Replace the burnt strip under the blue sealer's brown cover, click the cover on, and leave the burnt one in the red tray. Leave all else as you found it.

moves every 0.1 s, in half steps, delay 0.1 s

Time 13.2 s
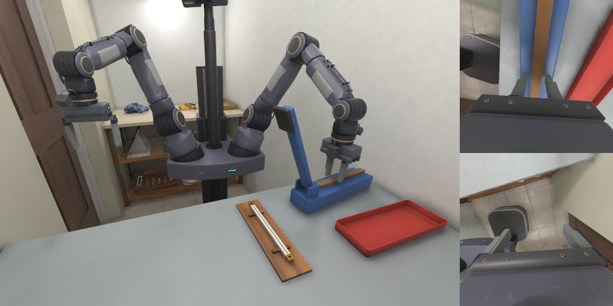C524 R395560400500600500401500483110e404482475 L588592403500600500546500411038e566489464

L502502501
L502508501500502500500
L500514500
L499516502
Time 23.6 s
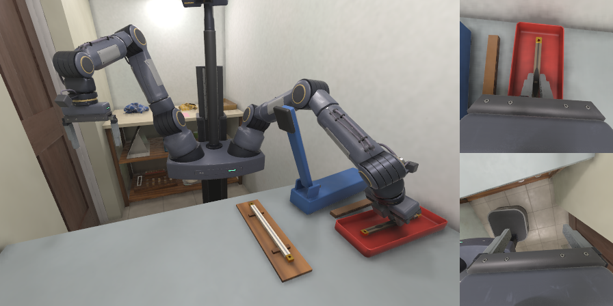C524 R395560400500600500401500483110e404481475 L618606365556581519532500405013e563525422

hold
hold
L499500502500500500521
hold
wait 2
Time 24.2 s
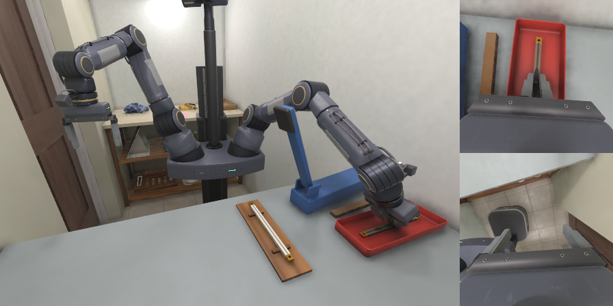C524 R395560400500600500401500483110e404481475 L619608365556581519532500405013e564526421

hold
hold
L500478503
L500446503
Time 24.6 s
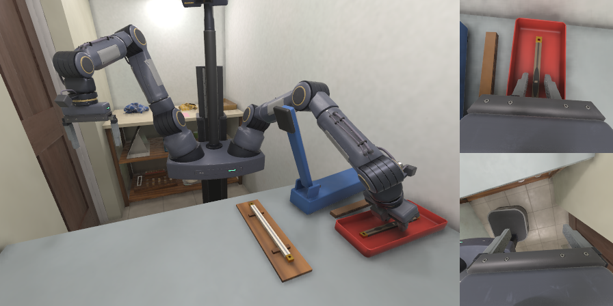C524 R395560400500600500401500483110e404481475 L618608365556581519532500405034e564526421

L498418503499502502500
L494406508499504502500
L483408525500510500500
L467424550499520502500
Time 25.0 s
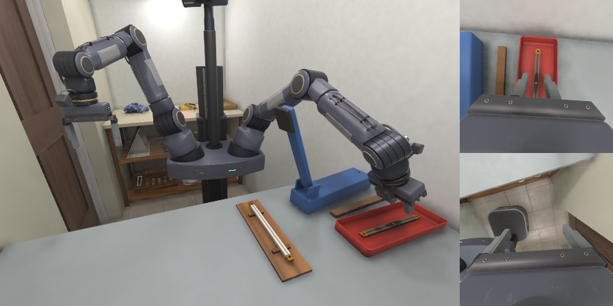C524 R395560400500600500401500483110e404481475 L618591367556581517530500405034e563518426

L451446571500530503500
L441464583502536504500
L436476587502536504500
L436482590501536506500
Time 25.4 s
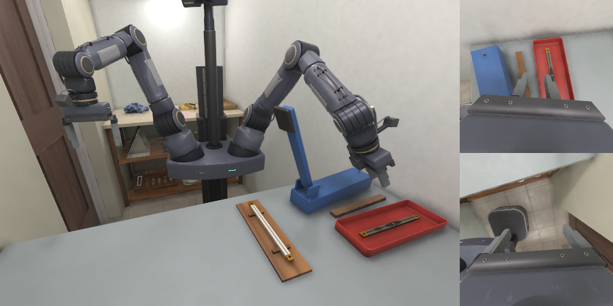C524 R395560400500600500401500483110e404481475 L607580381557582504507500400034e560497444

L433482590501538506500
L431480590501538506500
L425484581502536504500
L414488570502534504500
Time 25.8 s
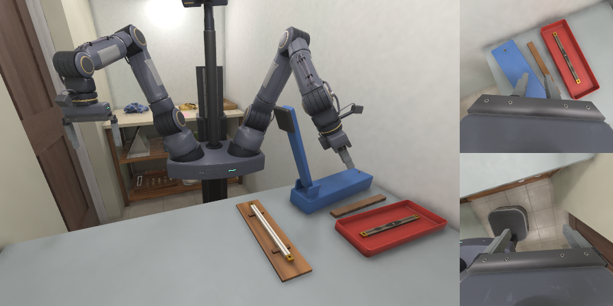C524 R395560400500600500401500483110e404481475 L592576400553584489480500402034e559485469

L402494549500530503500
L391498530500526503500
L389504513502522501500
L386508498502518501500
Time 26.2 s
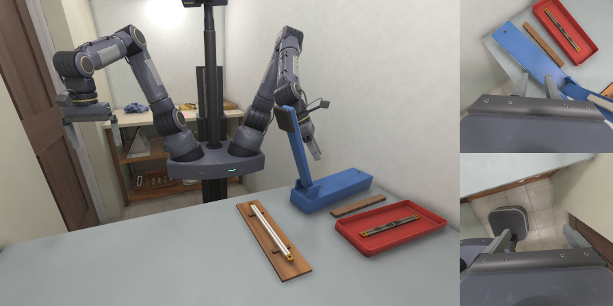C524 R395560400500600500401500483110e404481475 L571575409548585477459499409034e559482485

L386510488502516501500
L387510484500518500500
L387510476498522499500
L392510467498528499500
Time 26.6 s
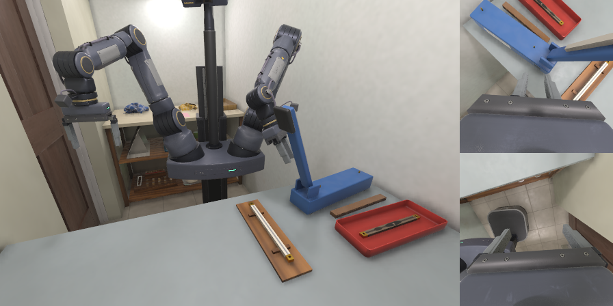C524 R395560399500600500401500483110e404481475 L547577406545584471446500416034e555481478

L406510458497532498500
L422508450495536496500
L442506448492538497500
L455504448492538497500
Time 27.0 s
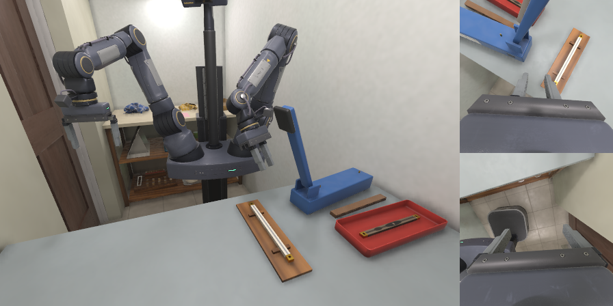C524 R395560399500600500401500483110e404481475 L528579396539582459428500431034e548482466

L459504448492538497500
L459504448492538494500
L462504451494534495500
L467502457494530498500
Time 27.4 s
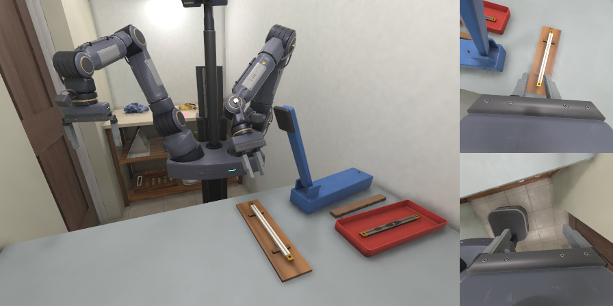C524 R395560399500600500401500483110e404481475 L518580384529579445411500453034e545484460

L478500470494524498500
L487500485496514499500
L495498494497506500500
L500498497
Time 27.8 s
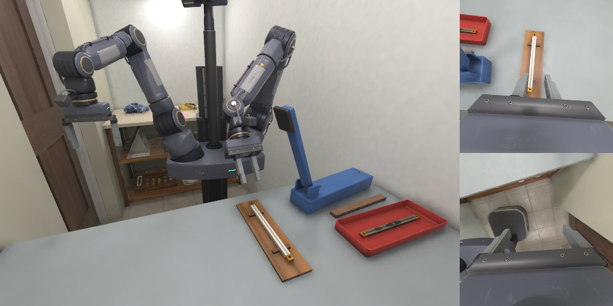C524 R395560400500600500401500483110e404481475 L514581379521577439406500467034e544485457

hold
L500500503500500500500
hold
L500498503
L502498501
L504512491502500501500
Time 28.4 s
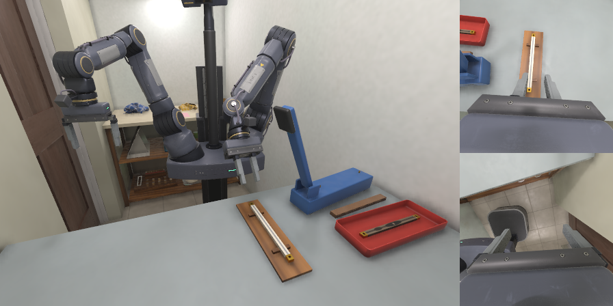C524 R395560400500600500401500483110e404481475 L514581378521576439406500467034e543485457

L509536472504500501500
L514558455506500502500
L517568448508498503500
L523564447508498503500
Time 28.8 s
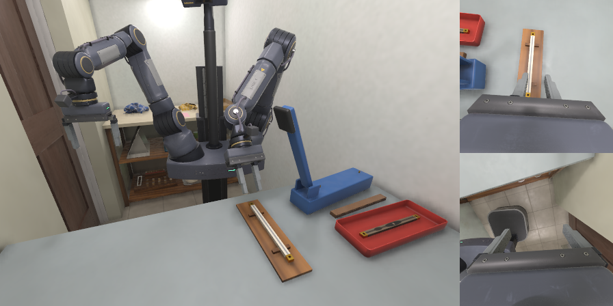C524 R395560399500600500401500483110e404481475 L515588372520578441406500467034e542488449

L532552449
L540538455
L538528464
L529524472
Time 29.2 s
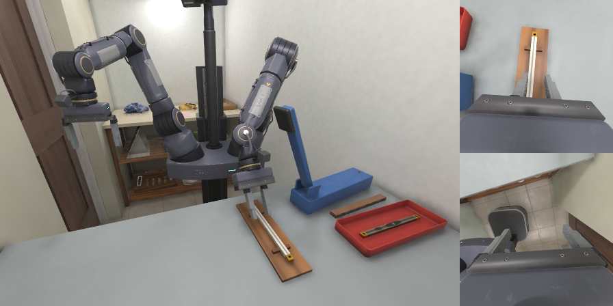C524 R395560399500600500401500483110e404481475 L521600361520581445406500466034e542496438

L517520481500500500500
L506514492
L502506497
hold
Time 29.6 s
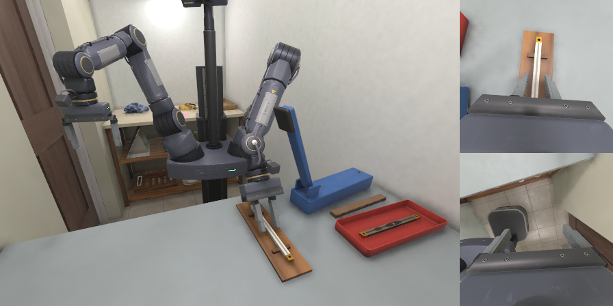C524 R395560400500600500401500483110e404481475 L526604356520581445406500466034e543500434

hold
hold
hold
L500498503500500500466
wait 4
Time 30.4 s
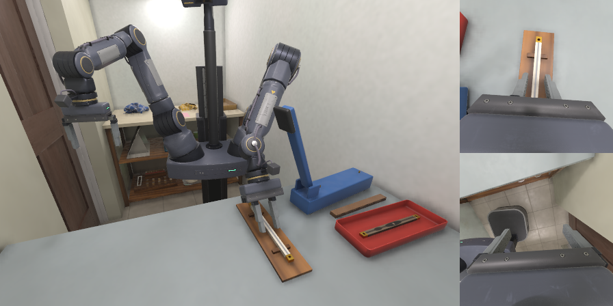C524 R395560400500600500401500483110e404481475 L526605356520581445406500466028e543500434

hold
L499496504
L489478514500498500500
L475460526500494500500
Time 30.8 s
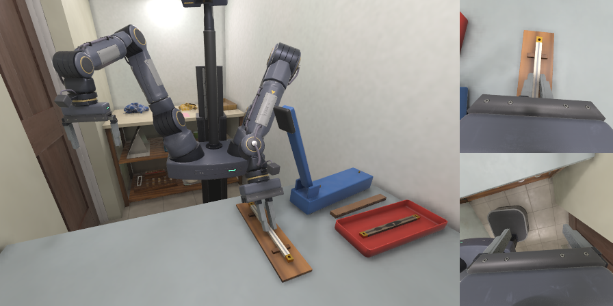C524 R395560399500600500401500483110e404481475 L526605357520581445406500466013e543500434

L457460540500482500500
L444474550500470500500
L441480558500464500500
L447478563500462500500
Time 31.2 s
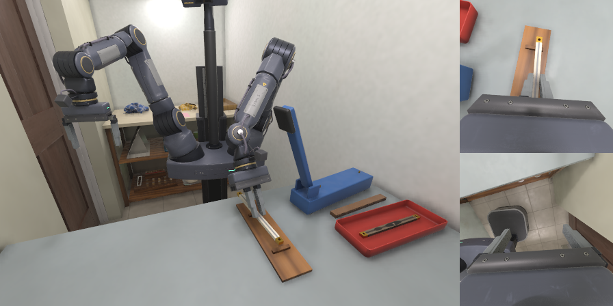C524 R395560400500600500401500483110e404481475 L517598364526581448411500455013e537495438

L466474570502462501500
L486468577502462501500
L510460586502460501500
L529456593502460501500
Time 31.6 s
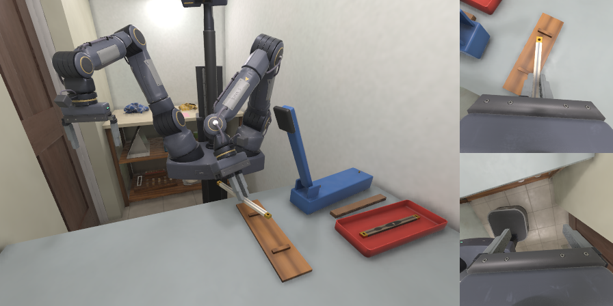C524 R395560399500600500401500483110e404481475 L509592378539581457427500432013e530492442

L543452596502462501500
L549454593502462501500
L562458583502462501500
L576466571502462501500
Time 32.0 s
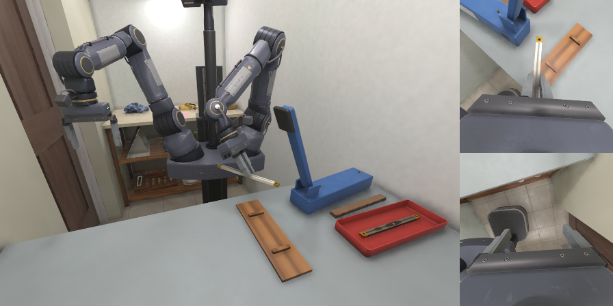C524 R395560400500600500401500483110e404481475 L516583398549582470449499414013e534485454

L594476555502462501500
L606484539500462500500
L613490524500464500500
L613494514500466500500
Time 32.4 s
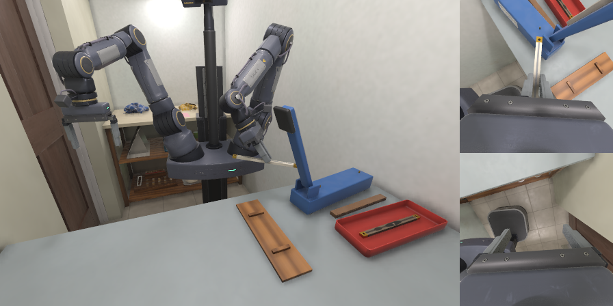C524 R395560400500600500401500483110e404481475 L535577410555582485474500403013e545482465

L615496510501468498500
L614498512501468498500
L611498512498468499500
L610496511498468499500
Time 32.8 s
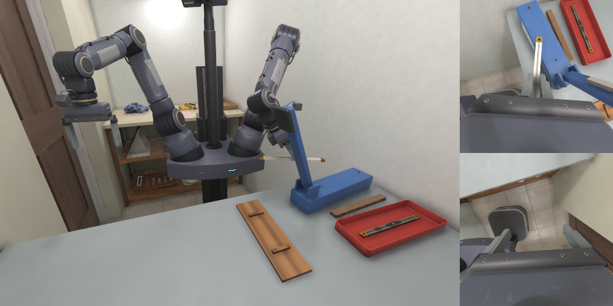C524 R395560399500600500401500483110e404481475 L559577412556583500499501400013e552482470

L611496510498468499500
L611500507501468498500
L604510496501468498500
L594524486500466497500
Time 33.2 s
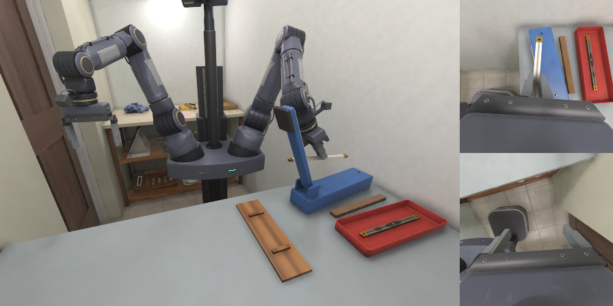C524 R395560400500600500401500483110e404481475 L583577414555582513523500403013e556483470

L571538479500470497500
L551548479501476496500
L528546486500486497500
L508538496
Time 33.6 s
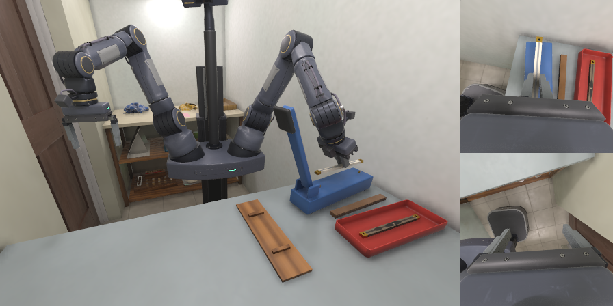C524 R395560399500600500401500483110e404481475 L599584410552581526544501410013e559489457

L500522500
L499510502500500500500
hold
hold
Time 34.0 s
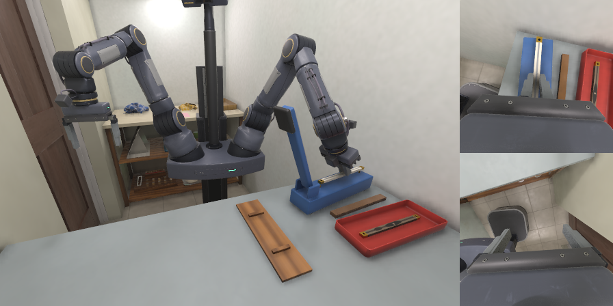C524 R395560400500600500401500483110e404481475 L601590409552581527546500411013e559492452

hold
L499502502
L499506502
hold
hold
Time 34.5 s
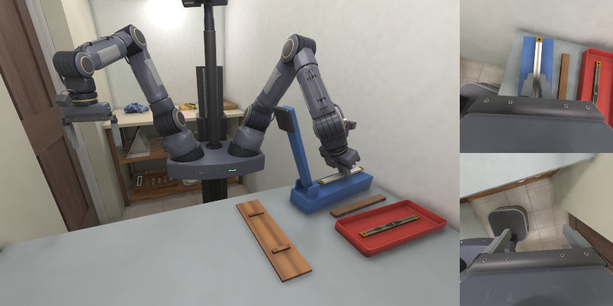C524 R395560400500600500401500483110e404481475 L600591409552581527546500411013e559492452

hold
L499500502
L497502500
L497506500
L499508502
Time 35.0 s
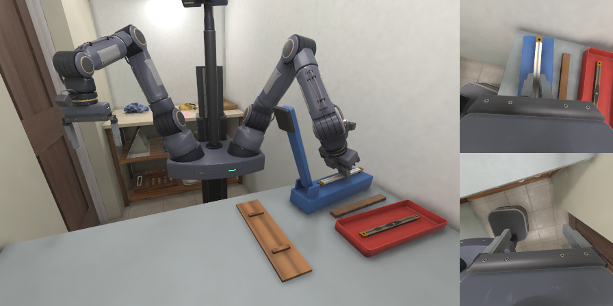C524 R395560400500600500401500483110e404481475 L600592409552581527546500411013e559492451

L500508503
L500508503
L500508503
L500508503
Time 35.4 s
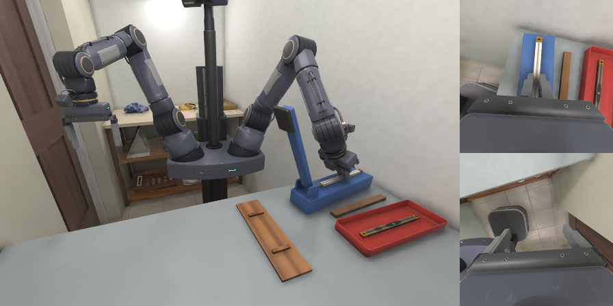C524 R395560400500600500401500483110e404481475 L600594409552581527546500411013e559493450

L499506502
hold
L502500501
hold
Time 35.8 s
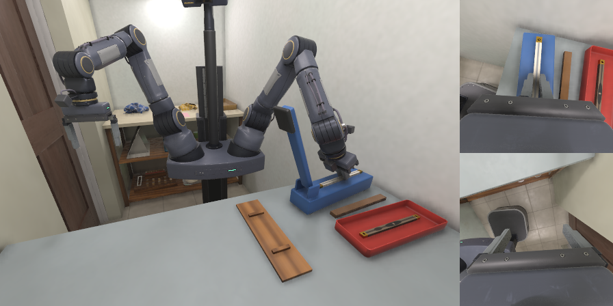C524 R395560400500600500401500483110e404481475 L600594409552581527546500411013e559493450

hold
L499500502
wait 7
L500498503500500500523
hold
hold
hold
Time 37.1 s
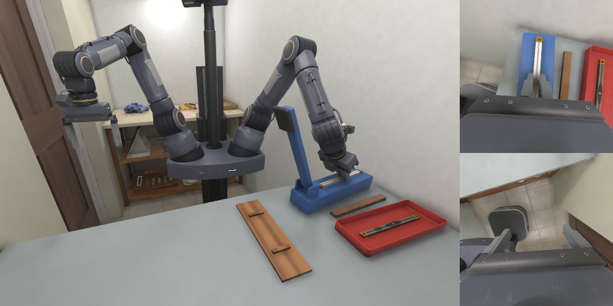C524 R395560400500600500401500483110e404481475 L600594409552581527546500411013e559493450

hold
hold
L500482500
L501452498499500502500
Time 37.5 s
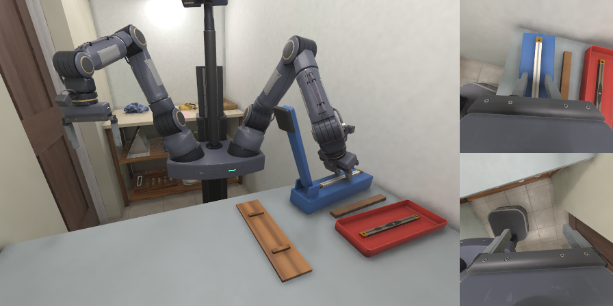C524 R395560400500600500401500483110e404481475 L600594409552581527546500411036e559493450

L506436492496502509500
L516442482490502520500
L525456474487504527500
L528476471486504532500
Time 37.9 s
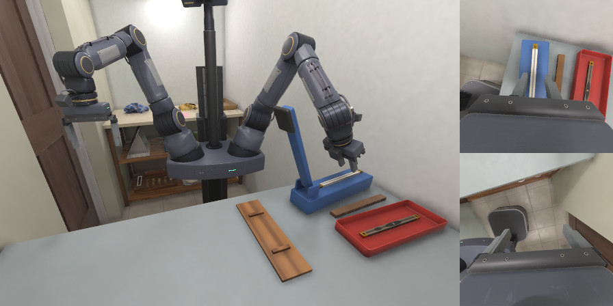C524 R395560400500600500401500483110e404481475 L602583407547585524545500411036e561490457

L527486468484504533500
L528488466484504533500
L526488467484504531500
L524488468484504531500
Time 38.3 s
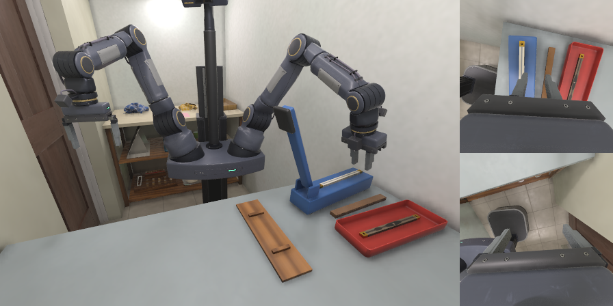C524 R395560400500600500401500483110e404481475 L608579400525596513542501409036e567491460

L523488473485504529500
L521488476487504523500
L513492483492504517500
L506494492494502511500
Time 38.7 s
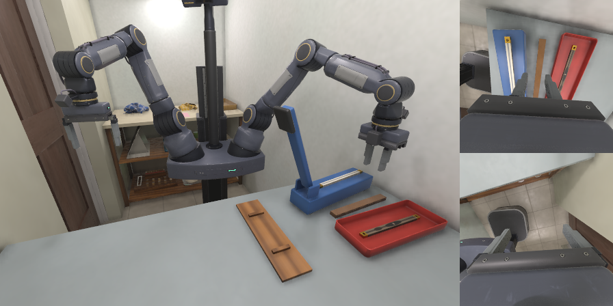C524 R396560400500600500401500483110e404481475 L613577393505600502539500408036e573496458

L502498497
hold
hold
hold
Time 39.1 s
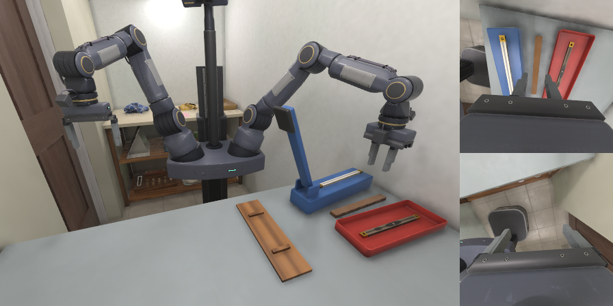C524 R395560400500600500401500483110e404481475 L614576392500600500538500408036e575497458

L500524503
L502554501
L502578501
L502586501
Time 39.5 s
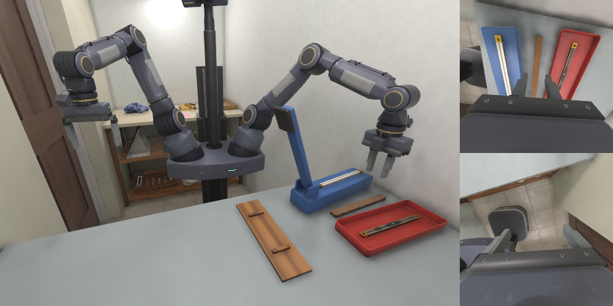C524 R395560400500600500401500483110e404481475 L614584392500600500539500408036e576499456

L502586501
L500582503
L500568503
L500550500
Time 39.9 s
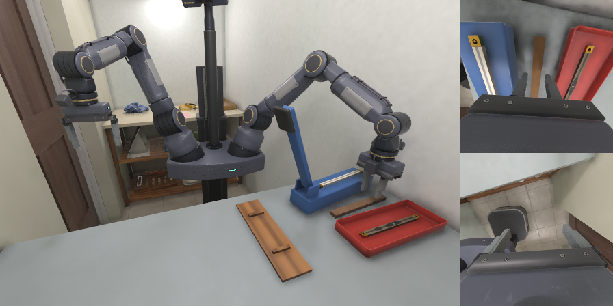C524 R396560400500600500401500483110e404481475 L614603392500600500539500408036e580504452

L499536502
L499526502
hold
L499502502
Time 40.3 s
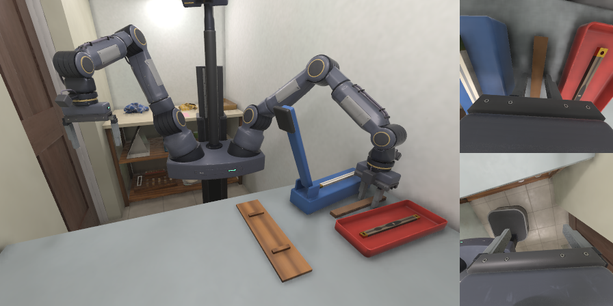C524 R396560400500600500401500483110e404481475 L614610392500600500539500408036e581508449

L499498502
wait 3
L500498500500500500464
hold
L499498502
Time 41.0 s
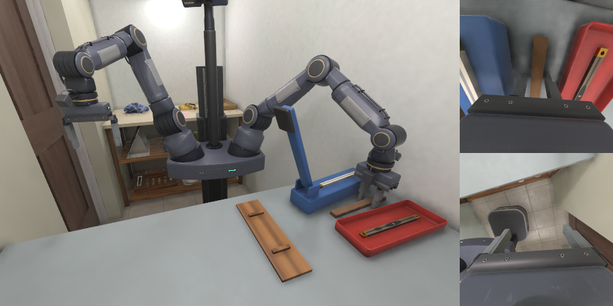C524 R395560400500600500401500483110e404481475 L614610392500600500539500408036e582508449

hold
hold
hold
L499482502
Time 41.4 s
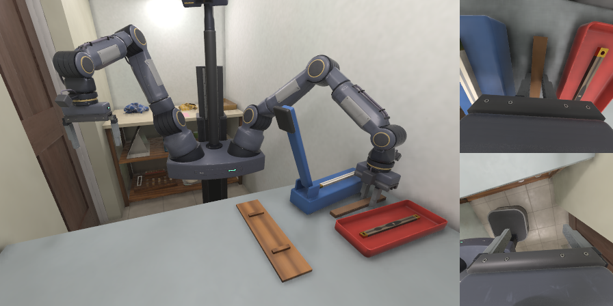C524 R396560400500600500401500483110e404481475 L614610392500600500539500408022e582508449

L499454502
L499428502
L500414503
L495414514
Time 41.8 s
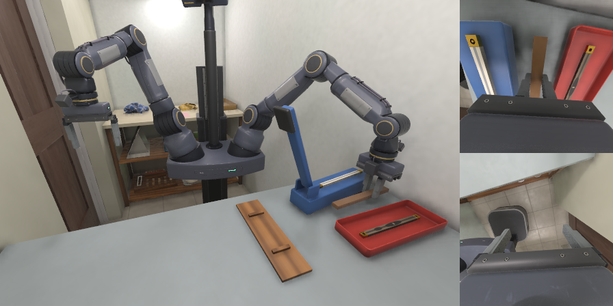C524 R395560400500600500401500483110e404481475 L614599392500600500539500408022e580505452

L484422533500496500500
L475446556502494501500
L471474571502492501500
L470498572500492503500
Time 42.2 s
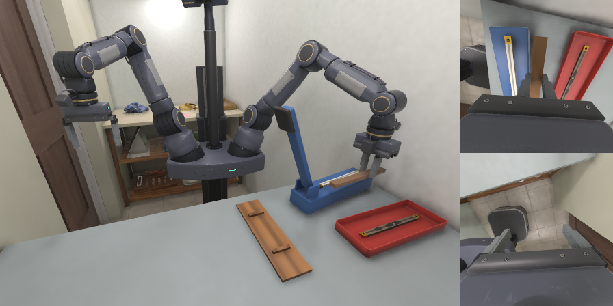C524 R395560400500600500401500483110e404481475 L611586400500600500541500409022e576496461

L471514564499492502500
L480522545500494500500
L489526524
L497522508
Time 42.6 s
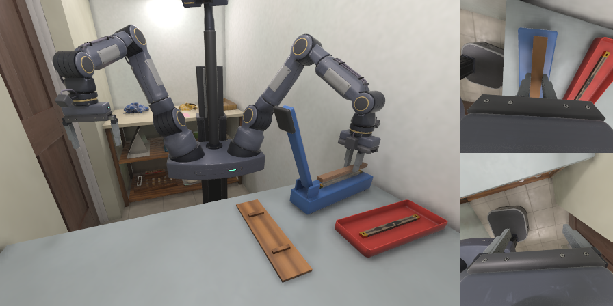C524 R395560400500600500401500483110e404481475 L605589411500600500546500411022e572490470

L498512503
hold
hold
hold
